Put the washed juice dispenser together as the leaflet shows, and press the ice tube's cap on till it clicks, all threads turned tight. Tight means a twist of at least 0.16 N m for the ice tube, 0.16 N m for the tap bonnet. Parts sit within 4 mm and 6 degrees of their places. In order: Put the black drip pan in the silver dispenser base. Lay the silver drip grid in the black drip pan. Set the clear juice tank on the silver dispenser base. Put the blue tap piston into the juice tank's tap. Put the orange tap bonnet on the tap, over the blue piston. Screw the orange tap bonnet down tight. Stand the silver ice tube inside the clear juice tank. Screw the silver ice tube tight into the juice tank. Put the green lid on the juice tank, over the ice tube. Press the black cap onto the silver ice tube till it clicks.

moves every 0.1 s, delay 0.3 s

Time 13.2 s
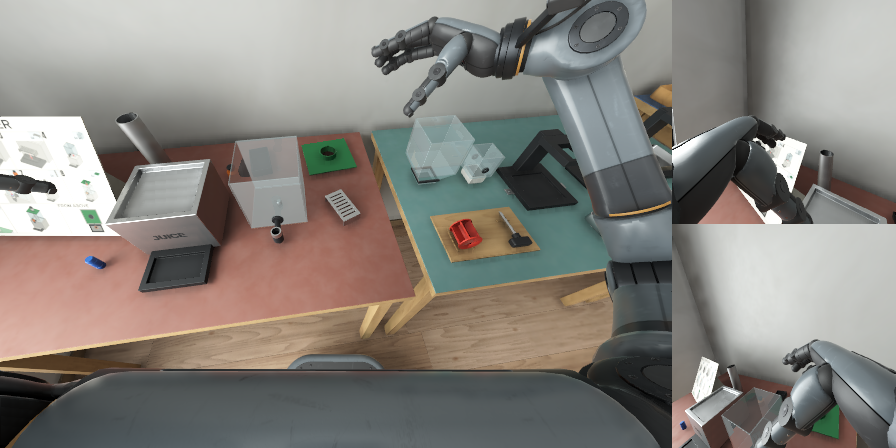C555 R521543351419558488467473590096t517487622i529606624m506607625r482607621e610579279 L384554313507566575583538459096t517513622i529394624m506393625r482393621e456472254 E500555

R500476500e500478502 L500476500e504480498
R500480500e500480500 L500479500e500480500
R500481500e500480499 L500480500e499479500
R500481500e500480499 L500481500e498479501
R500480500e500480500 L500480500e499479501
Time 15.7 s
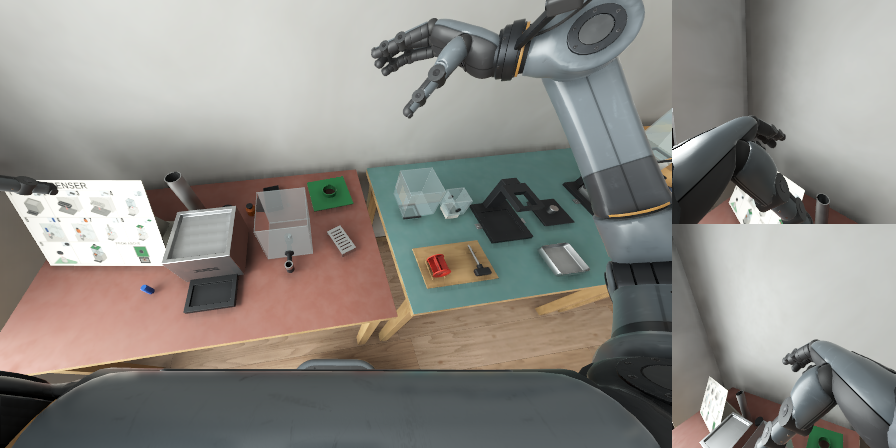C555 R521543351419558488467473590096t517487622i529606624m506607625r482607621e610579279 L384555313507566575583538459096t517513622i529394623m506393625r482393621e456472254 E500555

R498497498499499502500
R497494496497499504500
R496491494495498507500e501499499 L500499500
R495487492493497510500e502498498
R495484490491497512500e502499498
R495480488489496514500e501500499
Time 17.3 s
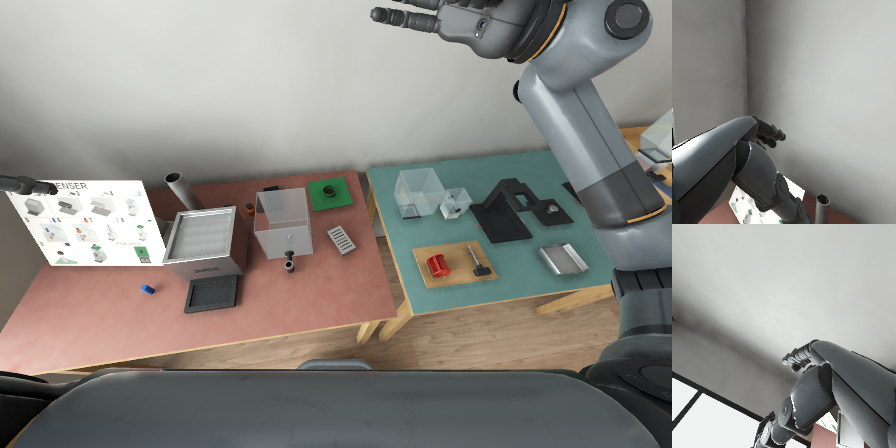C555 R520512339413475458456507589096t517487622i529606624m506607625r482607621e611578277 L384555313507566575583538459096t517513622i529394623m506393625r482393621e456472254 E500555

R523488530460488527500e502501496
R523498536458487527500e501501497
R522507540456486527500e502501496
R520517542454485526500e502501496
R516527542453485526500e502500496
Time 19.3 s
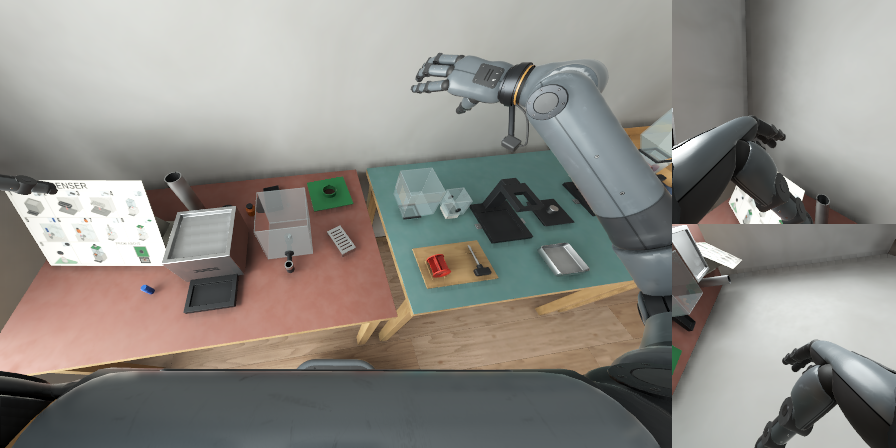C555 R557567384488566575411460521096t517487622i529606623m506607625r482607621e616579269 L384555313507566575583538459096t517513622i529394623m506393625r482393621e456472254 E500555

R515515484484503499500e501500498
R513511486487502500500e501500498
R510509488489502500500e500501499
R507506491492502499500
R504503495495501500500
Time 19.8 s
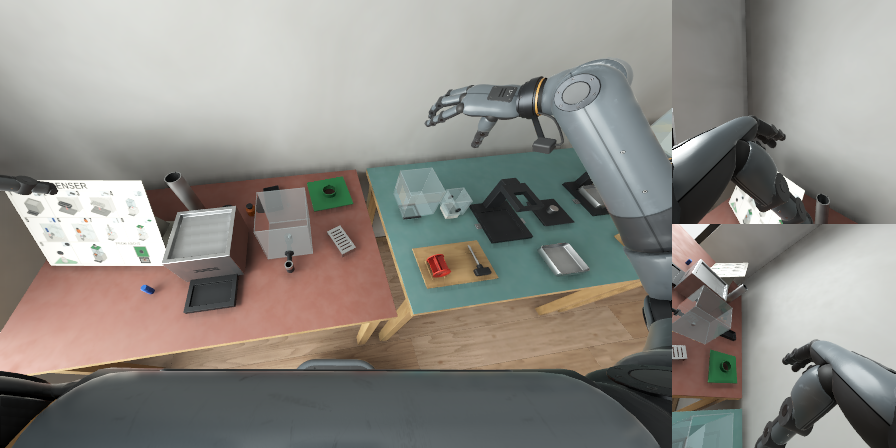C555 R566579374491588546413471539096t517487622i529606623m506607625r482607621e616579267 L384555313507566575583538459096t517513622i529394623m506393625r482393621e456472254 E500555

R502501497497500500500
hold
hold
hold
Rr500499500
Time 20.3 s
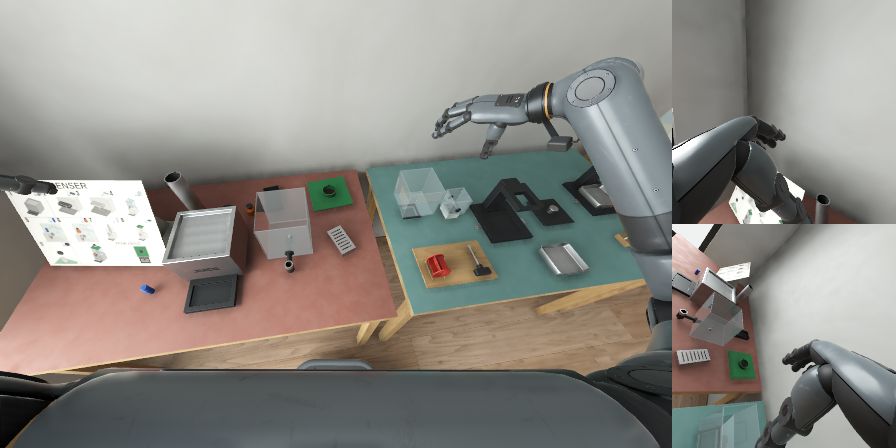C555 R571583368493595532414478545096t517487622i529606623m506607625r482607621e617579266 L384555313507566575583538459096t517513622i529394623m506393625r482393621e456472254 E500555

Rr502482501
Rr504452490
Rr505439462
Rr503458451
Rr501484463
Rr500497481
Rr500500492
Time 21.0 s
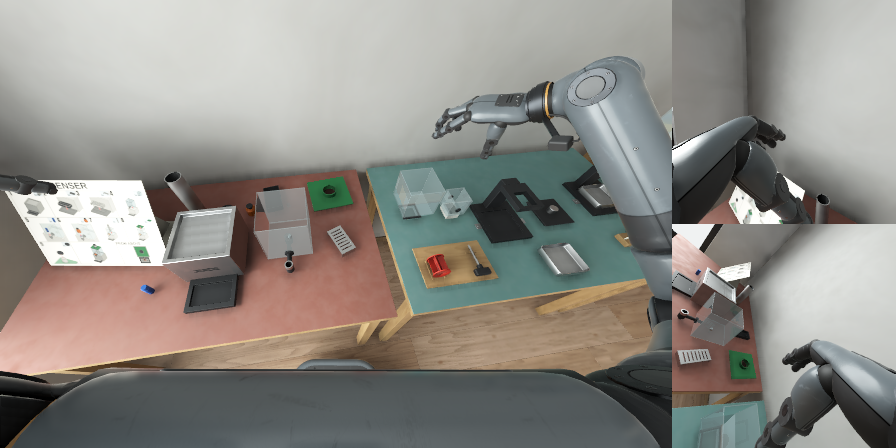C555 R571583368493595532414478545096t517487622i529606623m506607625r486556608e617579266 L384555313507566575583538459096t517513622i529394623m506393625r482393621e456472254 E500555

Rr500500496
B500500502
B500500507
B500500514
B500500520
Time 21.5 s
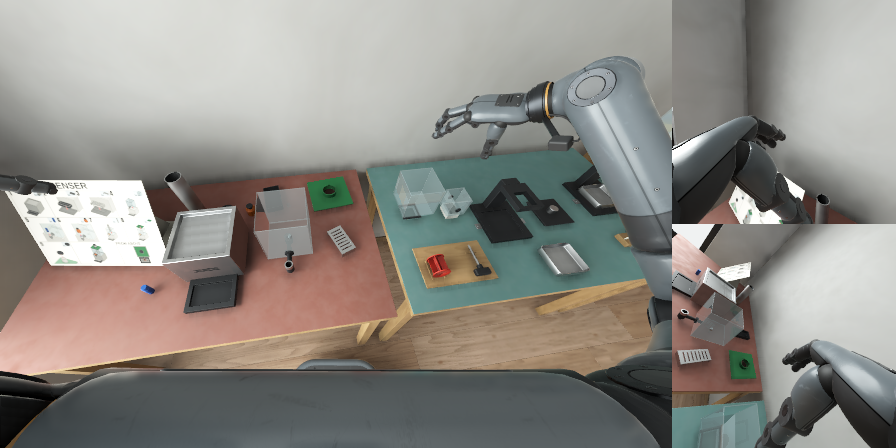C555 R571583368493595532414478545096t517487622i529606623m506607625r487541567e617579266 L384555313507566575583538459096t517513622i529394623m506393625r482393621e456472254 E500555

R498500501 B500500525
B500500530
L499500499 B500500535
L499500499 B500500540
B500500545
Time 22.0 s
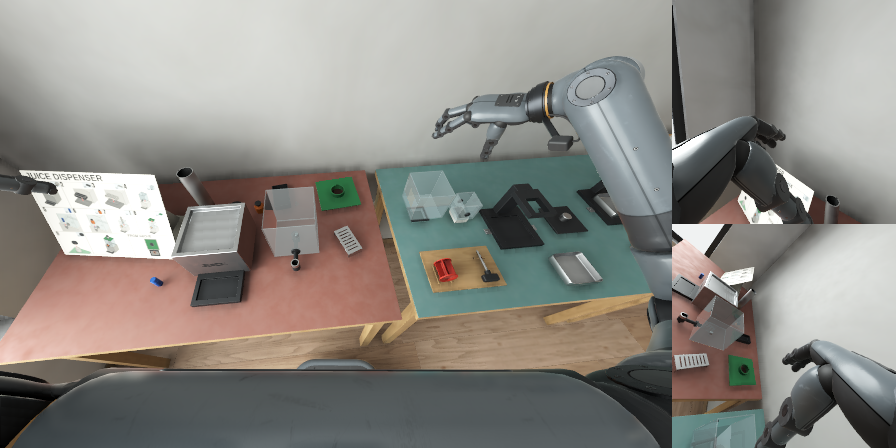C555 R570583368493595532414478545096t517487622i529606623m506607625r487540567e616579266 L384555313507566575583538459096t517513622i529394623m506393625r482393621e456472254 E500555

B500500550
R499500500 B500500554
B500500558
L499500499 B500500562
B500500565
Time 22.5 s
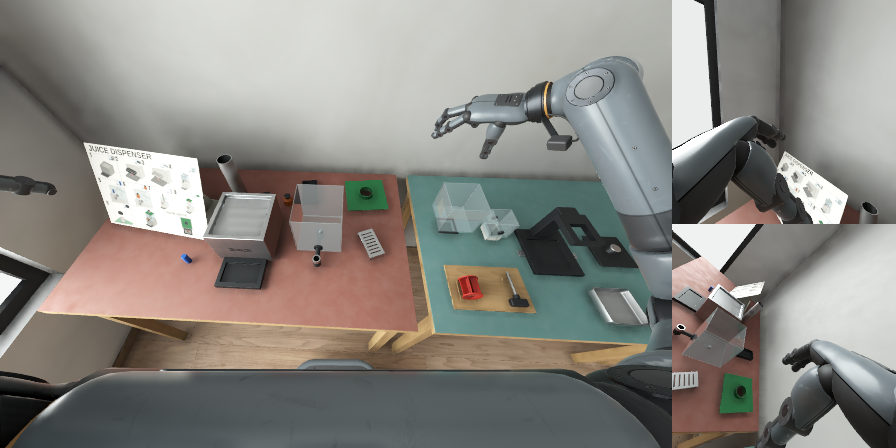C555 R570583368493595532414478545096t517487622i529606623m506607625r487540567e616579266 L384555313507566575583538459096t517513622i529394623m506393625r482393621e456472254 E500555

R499499500 B500500569
B500500572
B500500575
B500500578
B500500580
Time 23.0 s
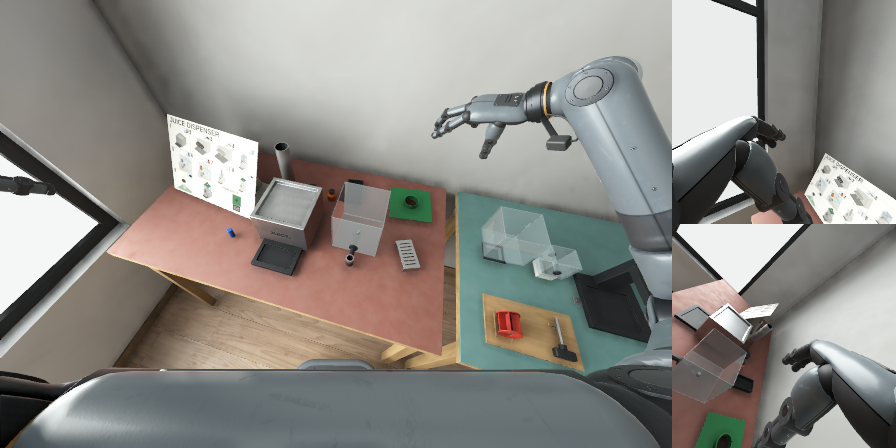C555 R570583369493595532414478545096t517487622i529606623m506607625r487540567e616579266 L383555313507566575583538459096t517513622i529394623m506393625r482393621e456471254 E500555

B500500582
B500500584
B500500585
B500500586
L500500499 B500500586
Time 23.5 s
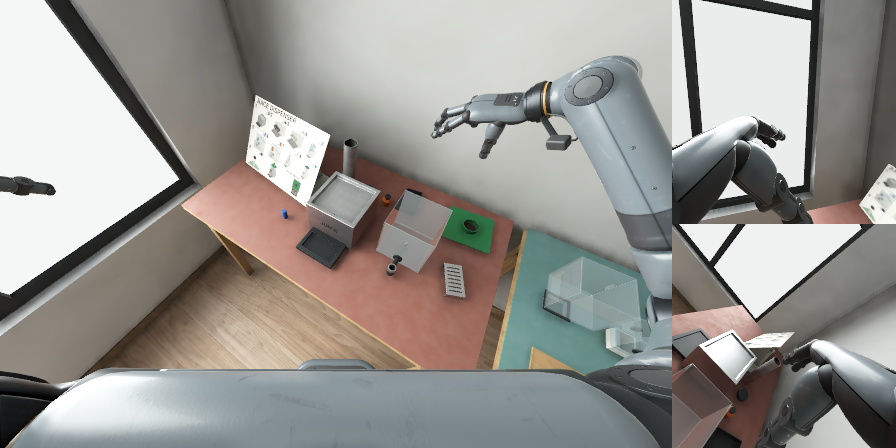C555 R570583369493595531414478545096t517487622i529606623m506607625r487540567e616579266 L383555313507566575583538459096t517513622i529394623m506393625r482393621e456471254 E500555

R499500499 B500500586
B500500585
B500500585
B500500584
B500500583
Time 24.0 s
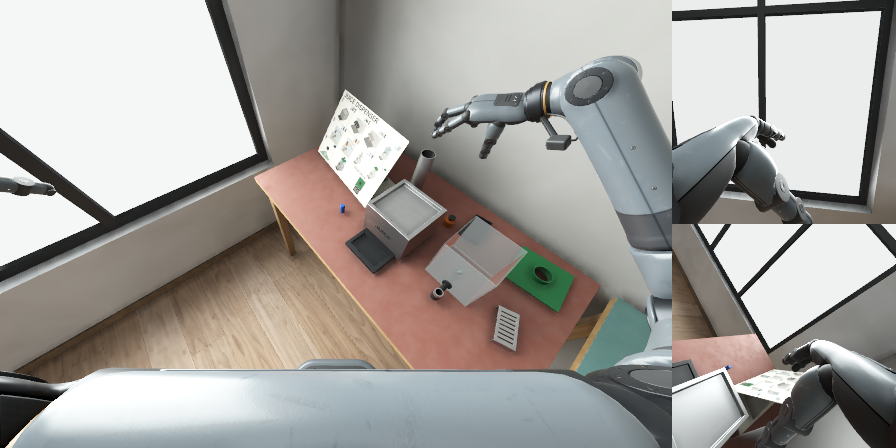C555 R570583369493595531414478545096t517487622i529606623m506607625r487540567e616579266 L383555313507566575583538459096t517513622i529394623m506393625r482393621e456471254 E500555

B500500580
B500500578
B500500575
B500500573
B500500569
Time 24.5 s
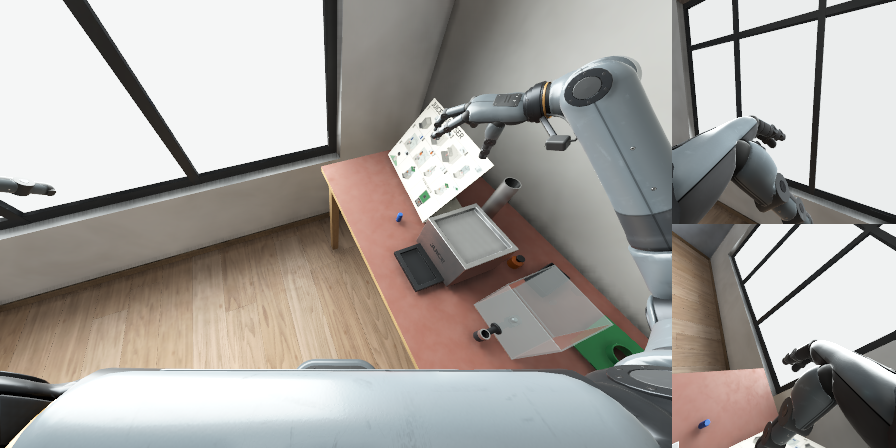C555 R570584368493595531414478545096t517487622i529606623m506607625r487540567e616579266 L383555313507566575583538459096t517513622i529394623m506393625r482393621e456471254 E500555

R501500500 B500500566
B500500562
B500500557
B500500553
B500500549
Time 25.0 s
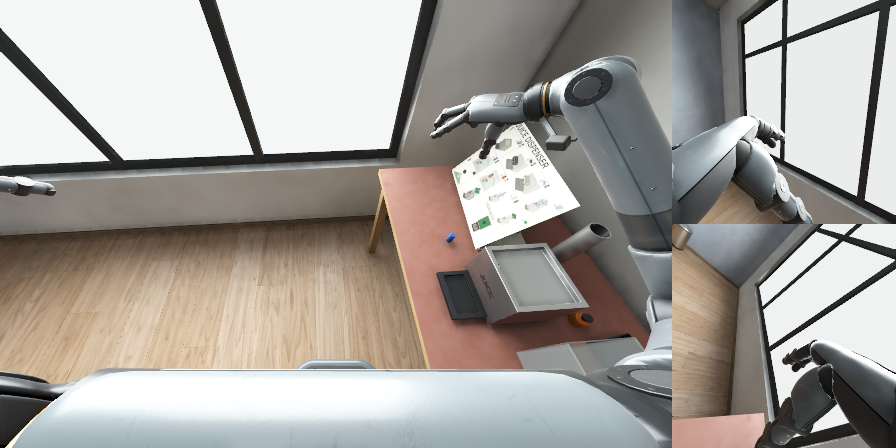C555 R570584369493595531414478545096t517487622i529606623m506607625r487540567e616579266 L383555313507566575583538459096t517513622i529394623m506393625r482393621e456471254 E500555

R501499499 L501500501 B500500544
B500500539
B500500534
B500500529
B500500523
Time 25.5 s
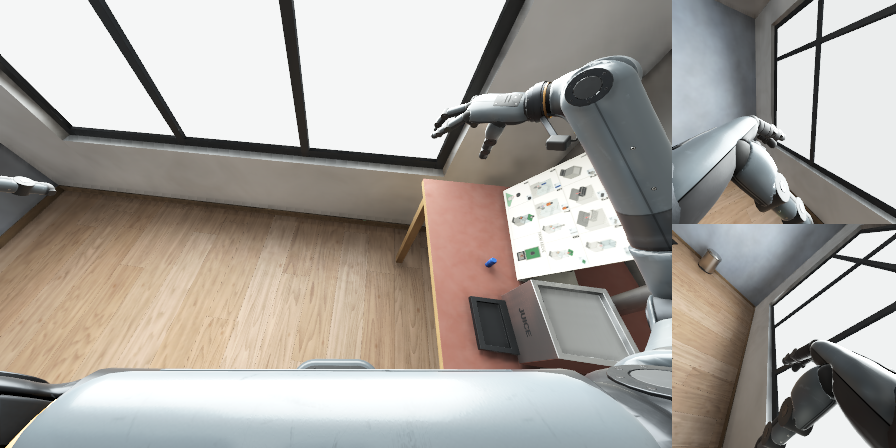C555 R570583368493595532414478545096t517487622i529606623m506607625r487540567e617579266 L384555313507566575583538459096t517513622i529394623m506393625r482393621e456471254 E500555

B500500518
R502500499 L501499501 B500500513
B500500507
hold
R500500500 B502500495
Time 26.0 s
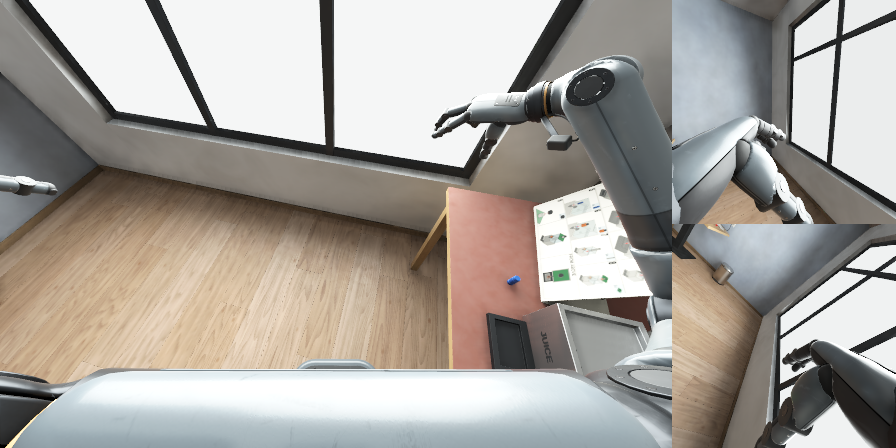C555 R570583368493595532414478545096t517487622i529606623m506607625r487540567e617579266 L384555313507566575583538459096t517513622i529394623m506393625r482393621e456472254 E500555

B504500489
B505500482
B507500476
R501500500 B510500471
B512500465
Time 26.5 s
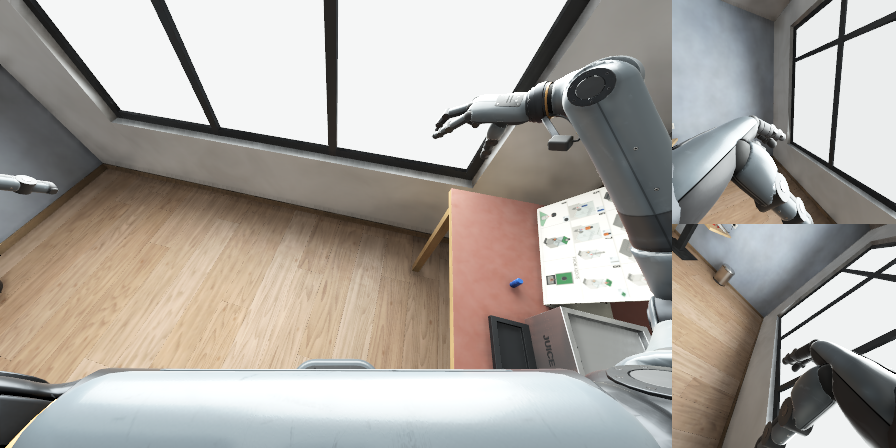C555 R571583368493595532414478545096t517487622i529606623m506607625r487540567e617579267 L384554313507566575583538459096t517513622i529394623m506393625r482393621e457472254 E500555

R501501500500501500500 L501500501 B514500460
B515499455
L501500501 B517499450
R501500500 B518499447
B520499442
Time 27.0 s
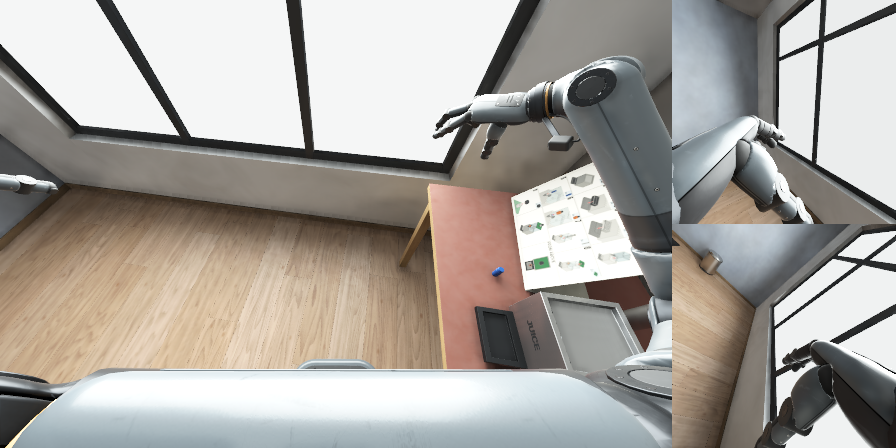C555 R571583368493595532414478546096t517487622i529606623m506607625r487540567e617579266 L384555313507566575583538459096t517513622i529394623m506393625r482393621e457472254 E500555

B522499437
R501500500 B523499433
L501500501 B524498429
B526498425
B527498423
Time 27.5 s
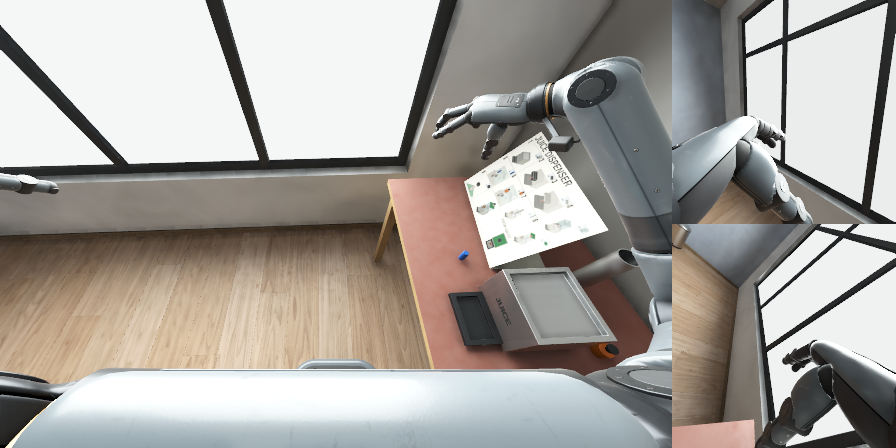C555 R571583368493595532414478546096t517487622i529606623m506607625r487540567e617579266 L384555314507566575583538459096t517513622i529394623m506393625r482393621e457472254 E500555

B527498422
B527498420
B528498419
B529497417
B529497415
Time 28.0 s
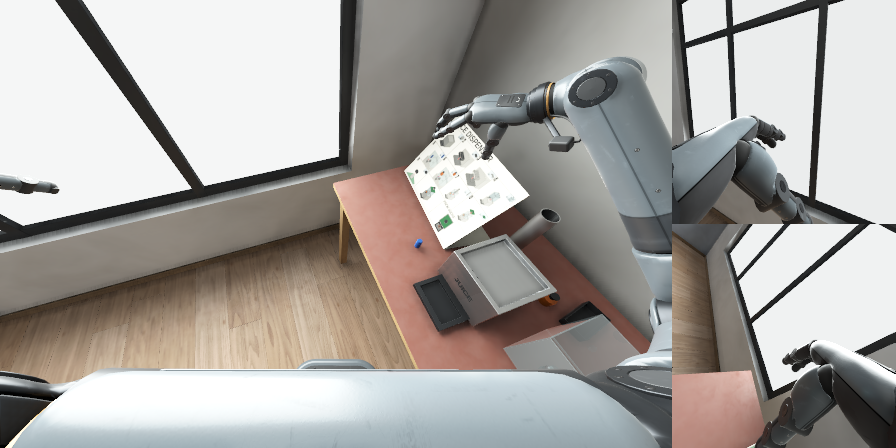C555 R571583368493595532414478546096t517487622i529606623m506607625r487540567e617579265 L384555314507566575583538459096t517513622i529394623m506393625r482393621e457472254 E500555

L501500501 B529497416
B529497418
B529497419
B528497420
B528497421
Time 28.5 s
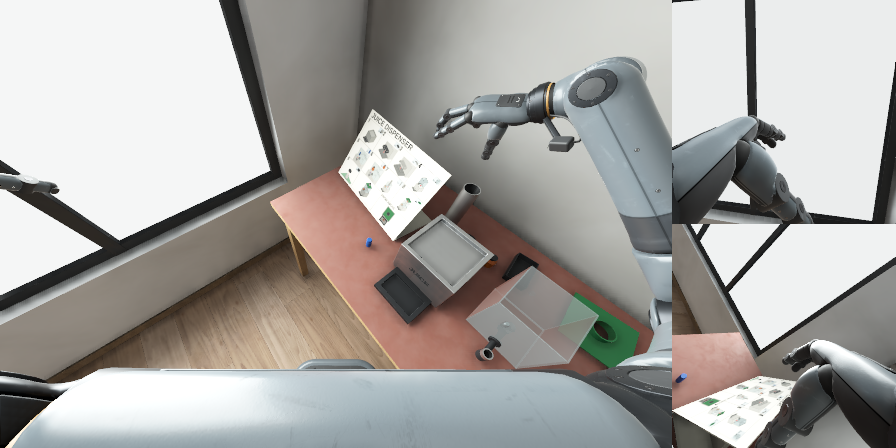C555 R571583368493595532414478546096t517487622i529606623m506607625r487540567e617579265 L384555314507566575583538459096t517513622i529394623m506393625r482393621e457472254 E500555

B528497422
B527498424
B525498427
B524498429
B524498432
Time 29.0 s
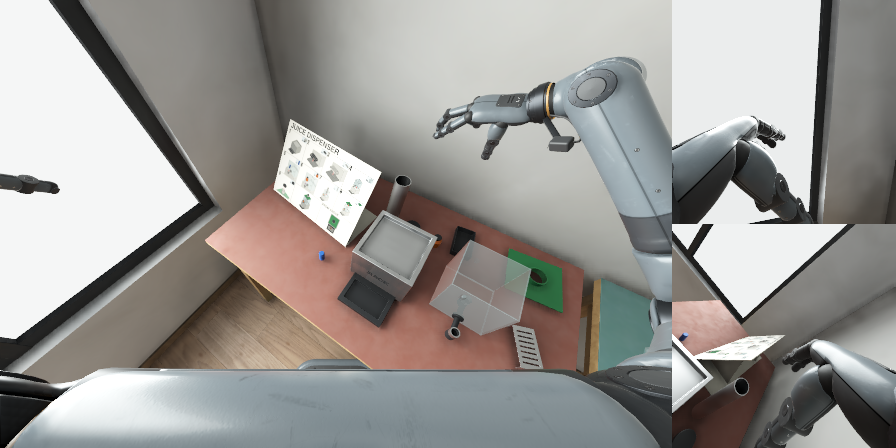C555 R571583368493595532414478546096t517487622i529606623m506607625r487540567e618579264 L384555314507566575583538459096t517513622i529394623m506393625r482393621e458472257 E500555

B522498436
B520498441
B519498444
B518498449
B516498453
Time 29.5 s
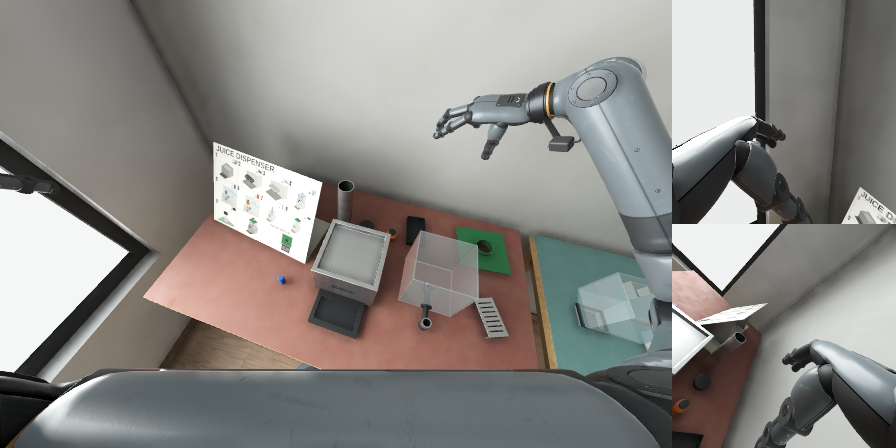C555 R571583368493595532414478546096t517487622i529606623m506607625r487540567e617579265 L384555314507566575583538459096t517513622i529394623m506393625r482393621e457472254 E500555

R499500500 B514498458
L499500498 B513499464
B511499469
B509499474
B506499478
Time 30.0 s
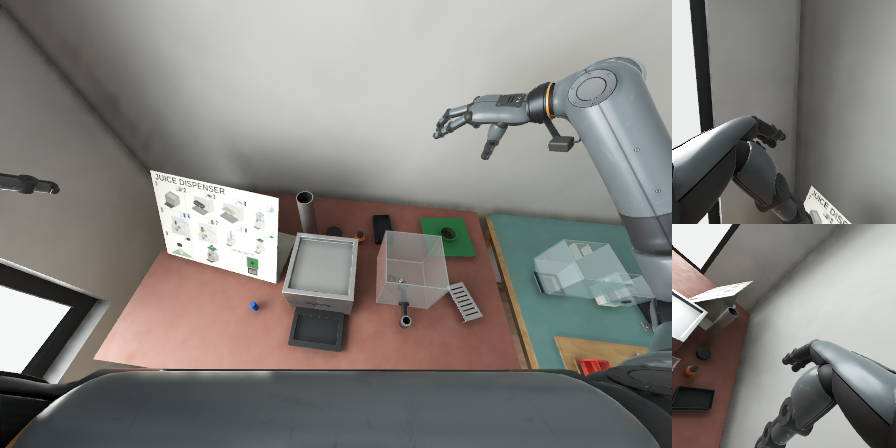C555 R571584368493595532414478546096t517487622i529606623m506607625r487540567e617579265 L384555314507566575583538459096t517513622i529394623m506393625r482393621e457472254 E500555

B504499485
R499499499 L499499498 B503499490
hold
hold
hold
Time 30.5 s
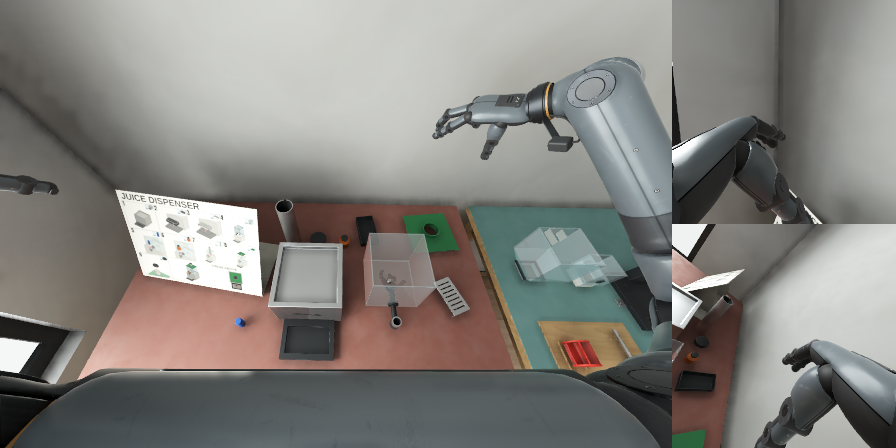C555 R571584368493595532414478546096t517487622i529606623m506607625r487540567e617579265 L384555313507566575583538459096t517513622i529394623m506393625r482393621e456472254 E500555

hold
R500500500
hold
hold
hold
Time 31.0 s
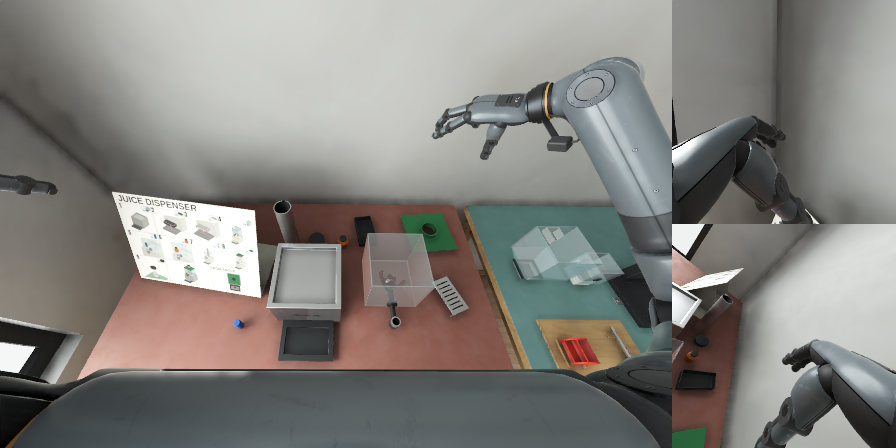C555 R571583368493595532414478546096t517487622i529606623m506607625r487540567e617579266 L384555313507566575583538459096t517513622i529394623m506393625r482393621e456472254 E500555

hold
R495508500500507502500t500501500i500499500m500499500 B500500500
R489516500499514505500t500506502i499494501m500493500
R484523500499520507500t500512502i499489501m500488500
R481528500499524508500t500514501i499486501m500488500
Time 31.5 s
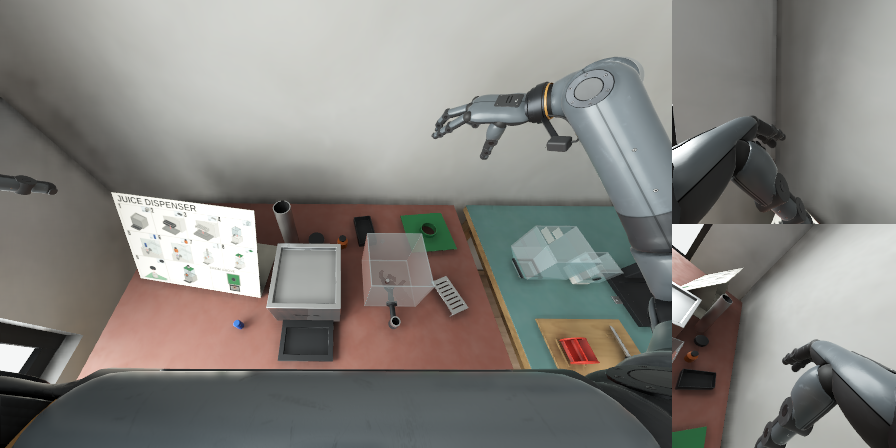C555 R570584368493595532415478547096t517487622i529606624m506607625r487540567e617579266 L384555313507566575583538459096t517513622i529394623m506393625r482393621e456472254 E500555

R479530499499526509500t500511500i499488500m500488500
R479530499499526509500t500509499i499489500m500488500e480535489
R479530500499526509500t500511500i499489500m500488500
R479530500499527509500t500513500i499488500m500488500
R479530500500527509500t500512500i499488500m500488500
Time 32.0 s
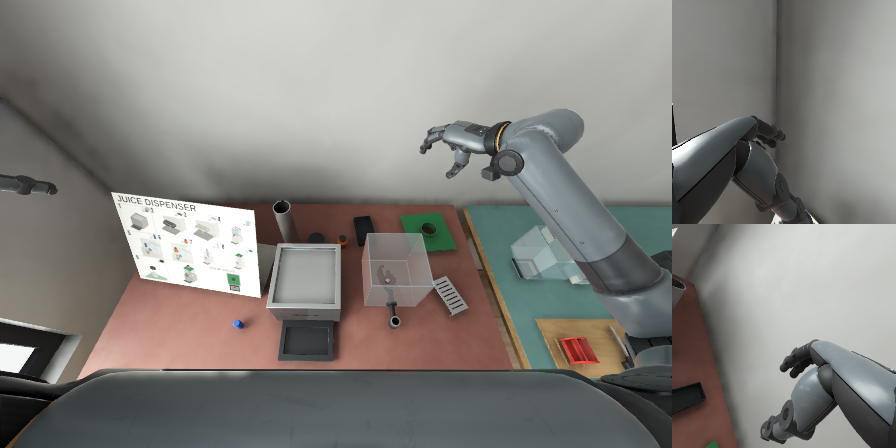C555 R562596368493594532442470575073t517502624i528590625m506592625r487540567e614589259 L384555313507566575583538459096t517513622i529394623m506393625r482393621e456472254 E500555

R479530500499527508500t500510500i500495500m500495500
R479530500499527508500t500502500i500496500m500495500
R479531500499526509500t500502500m500497500
R479531501499527509500m500499500
R479530501499527508500t500510499i500494499m500496499r500500498
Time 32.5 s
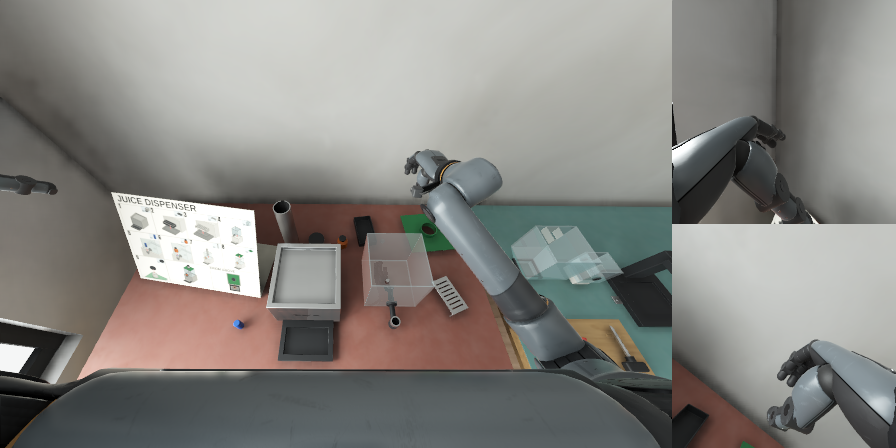C555 R549614368492594534497466594038t517520624i526573625m506575625r487540567e595610255 L384555313507566575583538459096t517513622i529394623m506393625r482393621e456472254 E500555

R479530500499527508500t500501500i500499500m500499500r500500499e458511502
R479530500498526509500t500506499i500497499m500496499r500500499e474504509
R479530500498526509500t500498500i500502500m500501500r500500501e486499518
R480530500499527509500i500502500e491496523
R480530500499527509500e489494526
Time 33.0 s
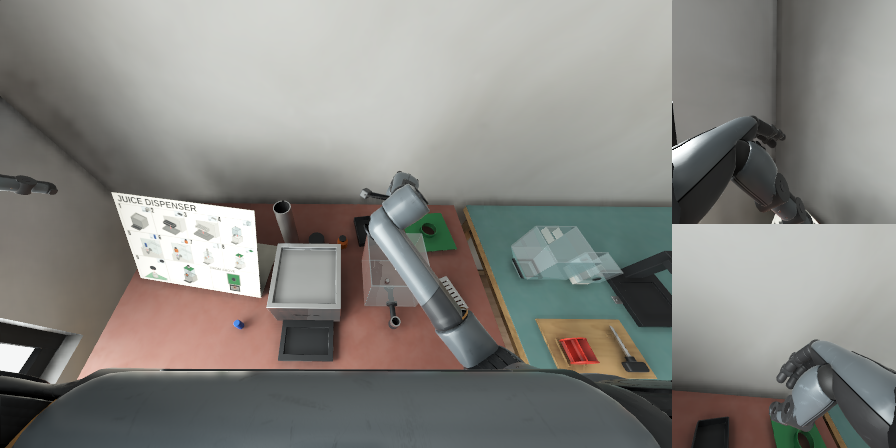C555 R537631368493594535548473583029t517524623i526569625m506571624r487540566e570621253 L384555313507566575583538459096t517513622i529394623m506393625r482393621e457472254 E500555

R480530500499527509500e485492528
R480529501499527509500e481491527
R480530501499526509500e470493522
R480533501498525509500e462494515
R482535500498523509500e462492512
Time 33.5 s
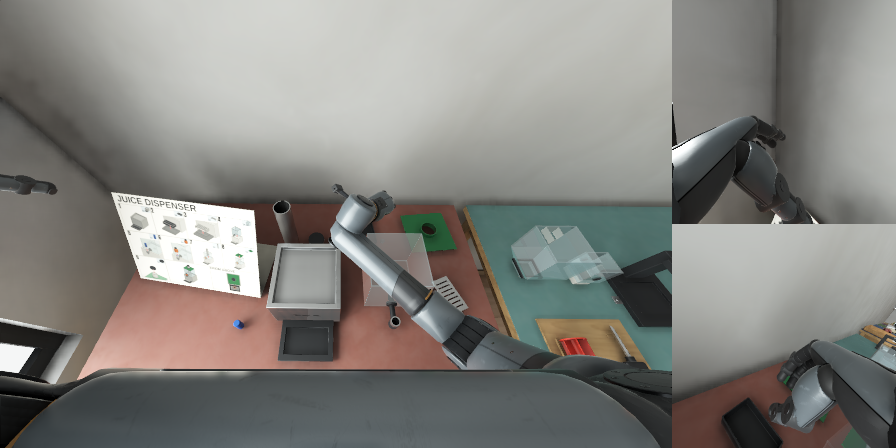C555 R527646368495593536584485553031t517523623i526571624m506571624r487540567e562619266 L384554313507566575583538459096t517513622i529394623m506393625r482393621e456472254 E500555

R488532499499516506500e477492511
R494526499500508503500e493494509
R499514499500503501500e500497505
R501504500
hold
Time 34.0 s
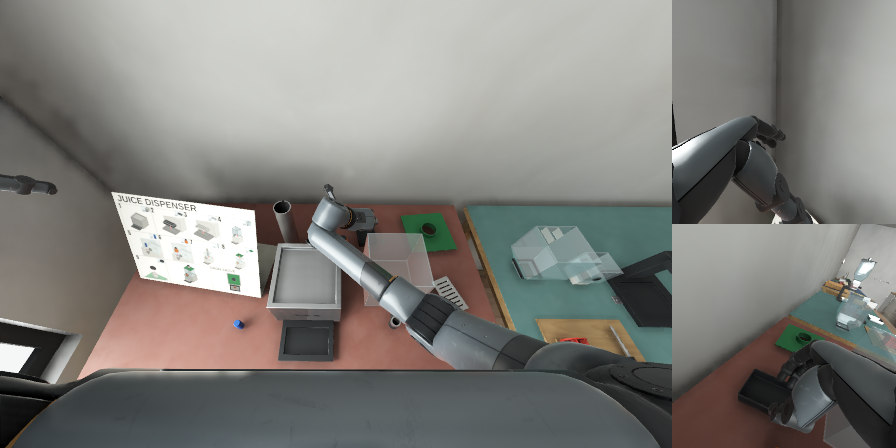C555 R517664368496593535599499513032t517523623i526571624m506571624r487540567e545615274 L384555313507566575583538459096t517513622i529394623m506393625r482393621e457472254 E500555

hold
R501510503500499500500t500502500i500498500m500498500
R502520507500498500500t500504500i500496500m500496500
R502524508e498495509
R501522506500499501500t500504500i500496500m500496500e500494510
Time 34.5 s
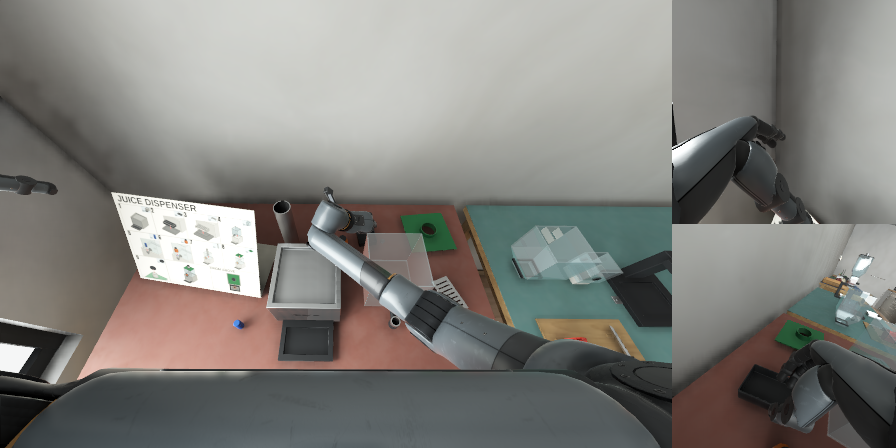C555 R517668369496593536599500510031t517523623i526571624m506571624r487540567e545614276 L384555313507566575583538459096t517513622i529394623m506393625r482393621e456472254 E500555

R501519503t500503500i500496500m500496500e499495507
R501515501t500503500i500496500m500496500e498496505
R504516498t500499500i500501500m500501500e500500502
R500502502499500500500t500506498i500497499m500497499r500500499
Rt501515496i499493498m500493498r500500497
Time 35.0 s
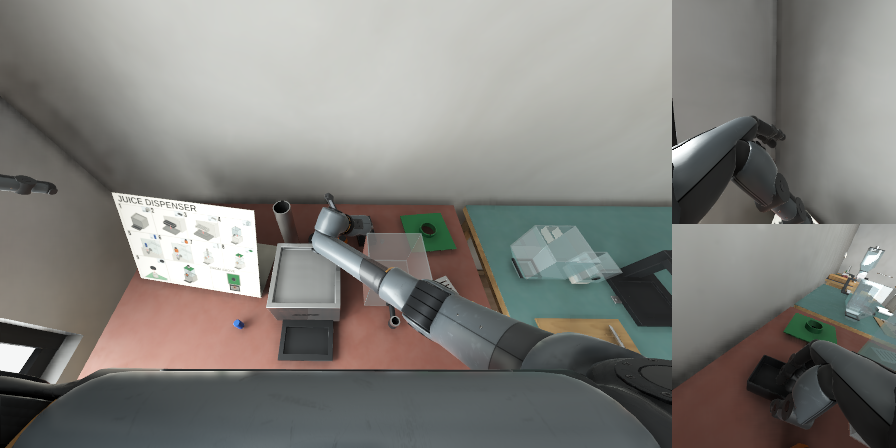C555 R516678373494593536599501513021t517528623i525565624m506566624r487540567e543611281 L384554313507566575583538459096t517513622i529394623m506393625r482393621e456472255 E500555

R500502502499500500500t502521493i499489497m500490496
Rr500500497
Rt501509497i500495499m500495499r500500497
Rt499485505i501506502m500507504r500500503
hold
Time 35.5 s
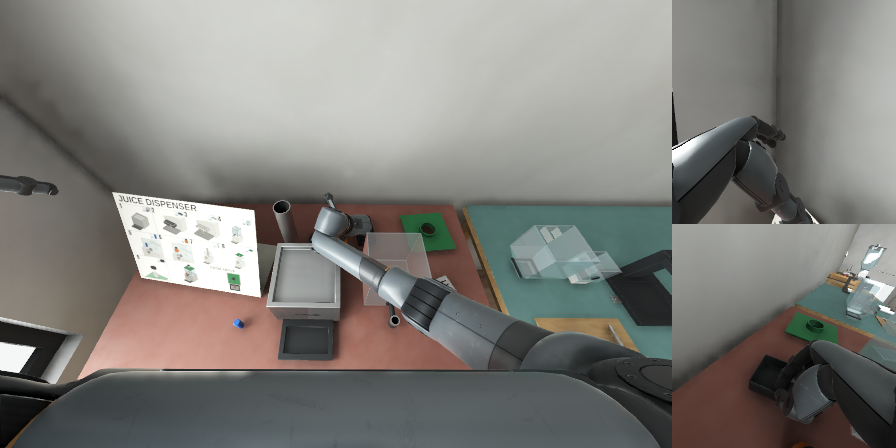C555 R516678374493593537599502513000t518545619i524556622m506557621r487541564e542610282 L384555313507566575583538459096t517513622i529394623m506393625r482393621e456472256 E500555

R500501500498500499500t499484504i501509502m500511503
R501499500493500498500m500506501e498493509
R501496501489500498500e498487515
R501494502486500498500i500501500e494483519
R502494501486500498500e491483518
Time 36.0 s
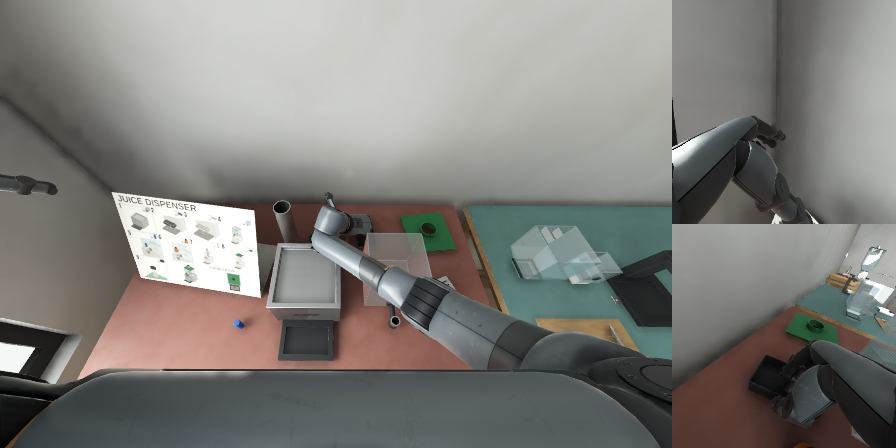C555 R516678373494594534599502513018t517530623i525564625m506565625r487540566e543610282 L384555313507566575583538459096t517513622i529394623m506393625r482393621e456472255 E500555

R501495500488500498500e490486514
R501497499492500498500e493490509
hold
R501500500499500500500
R500500500
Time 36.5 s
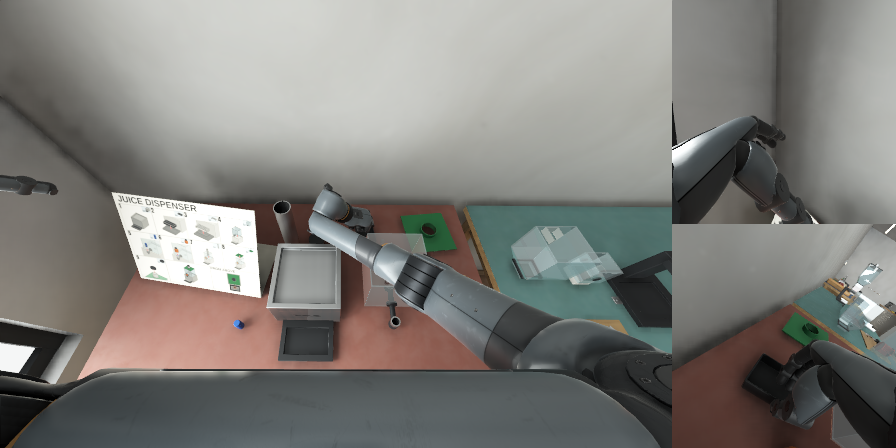C555 R517676372498599512599500513022t517528623i525566625m506566625r487541567e539602290 L384555313507566575583538459096t517513622i529394623m506393625r482393621e456471254 E500555

hold
R499502500500499500500t500501500i500499500m500499500
R499508499499498500500t500506499i500496499m500496499r500500499
R499512498499497500500t500501500i500498500m500498500r500499500
R500513499t500504499i500497499m500498499e495496502
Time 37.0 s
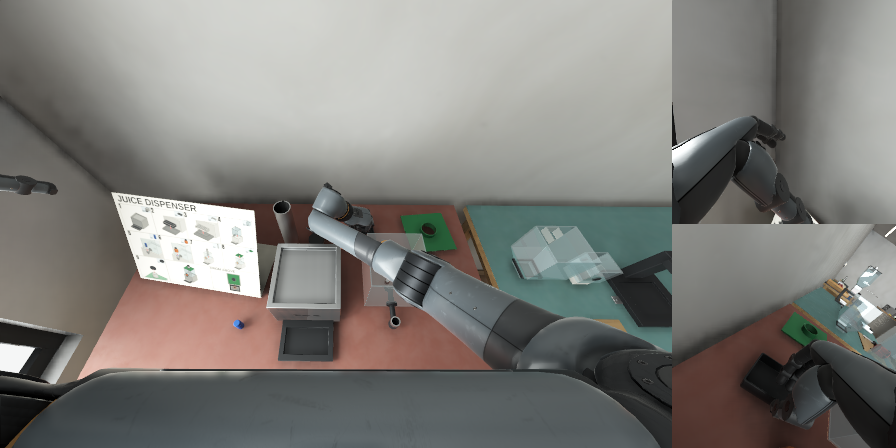C555 R517676372499599510599500513022t517528623i525566625m506566625r487541567e538601291 L384555313507566575583538459096t517513622i529394623m506393625r482393621e456472254 E500555

R500510499t501511497i500494499m500495498r500500498e495495503
R500504500t500499500i500499500m500499500r500501500e496497501
R500501500t500504499i500498499m500497499r500501499e499500500
Rt499495502i500503501m500502501r500500502e500500501
hold
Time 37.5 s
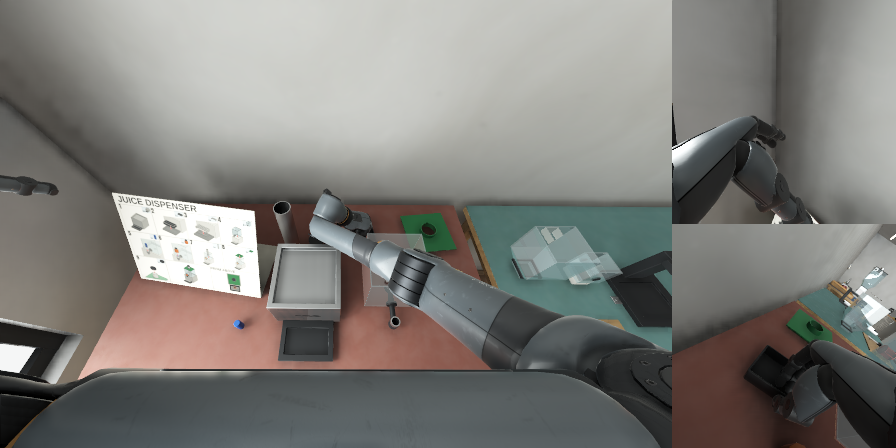C555 R517682372499600509599500516008t517536622i525560624m506561623r487540565e536600291 L384555313507566575583538459096t517513622i529394623m506393625r482393621e456472254 E500555

hold
Rt500503500i500496500m500496500
Rt501505500i500495500m500496500
Rt500505500i499495500m500496500
Rt500504500i500495500m500496500
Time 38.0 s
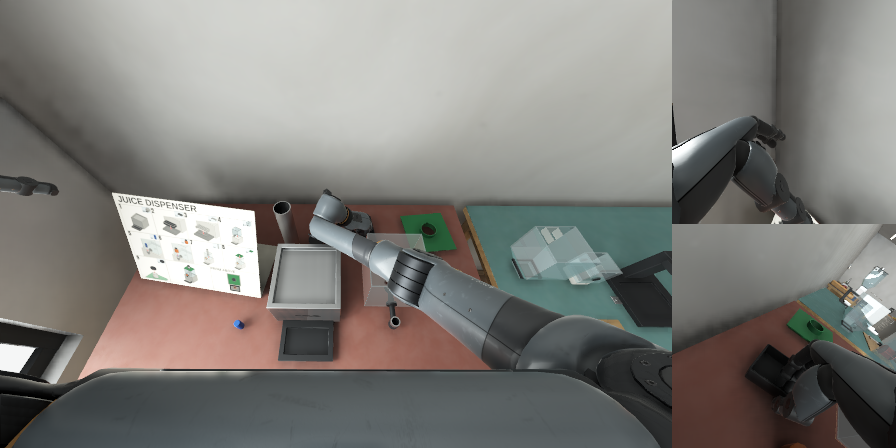C555 R517682372498600509599500516014t516532624i525562625m506563624r487540567e535600291 L384555313507566575583538459096t517513622i529394623m506393625r482393621e456472255 E500555

Rt500504500i499494500m500496500
Rt500504500i499494500m500495500
Rt500499500i500499499m500495500
Rt501505498i500496498m500499499r500500499
Rt502515494i499492497m500496497r500500497
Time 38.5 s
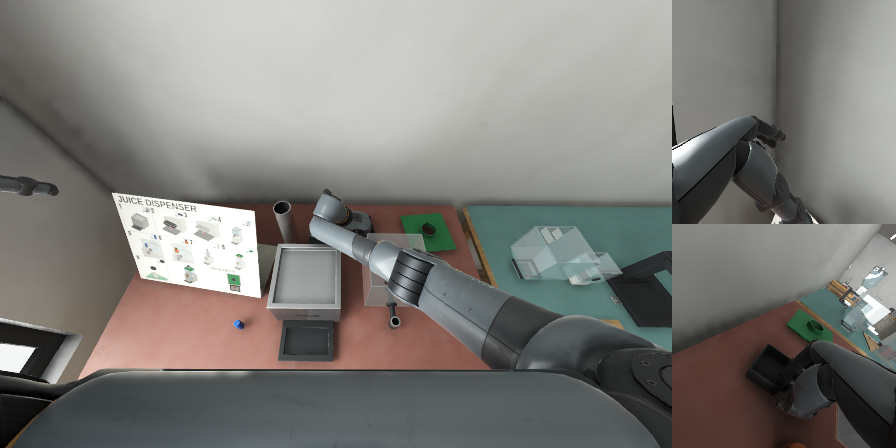C555 R517682372498600509599500516001t517538624i524555625m506556624r487540567e535600291 L384555313507566575583538459096t517513622i529394623m506393625r482393621e456472255 E500555

Rt503525490i499488496m500492495
Rt503526488i499486494m500490494r500500497
R500494500t504525489r500500497
R500482500i499486494r500500497e521504504
R505472499500497499500m500490495r500500497e536507503
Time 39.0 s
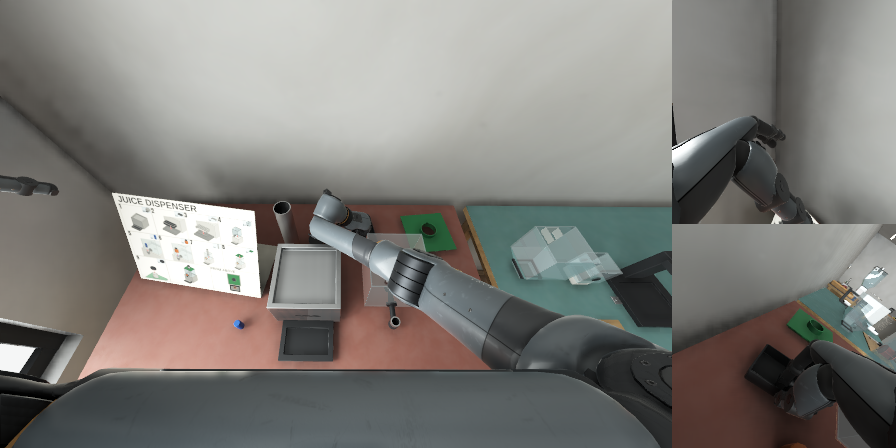C555 R517682372498600509599500516000t516539623i524553625m506554624r487540565e536600291 L384555313507566575583538459096t517513622i529394623m506393625r482393621e456472255 E500555

R514466496500491499500r500500497e549511497
R523464494501484499500e556513488
R532466492502478498500r500501497 L501499499
R537469491502475497500
R539470491502473497500
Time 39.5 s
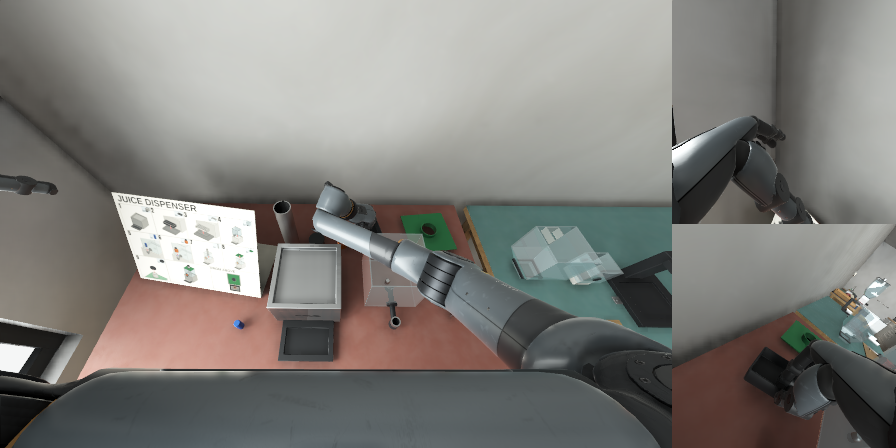C555 R520668371498600510597499525000t516540623i524554625m506554624r487540560e550603291 L384555313507566575583538459096t517513622i529394623m506393625r482393621e456472254 E500555

R539470491502473498500r500501499
R538470490502474498500
R537470491502473497500e559472475
R537470491502473497500e556465474
R536470491502475498500e550461471
